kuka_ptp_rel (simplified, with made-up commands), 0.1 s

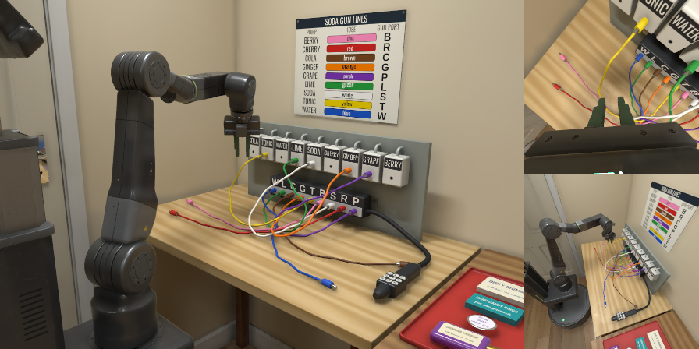R joints -19 21 66 8 77 -27, 574 142 233, 22 22 -95, 71 -70 0, 22. Torso joints 264. Base. Camera -368 -861 501, 70 68 -24, 70 -72 1

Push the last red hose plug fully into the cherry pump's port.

PTP_REL {A1 -1.84, A2 -0.50, A3 1.70, A4 0.45, A5 -0.93, A6 -2.31}
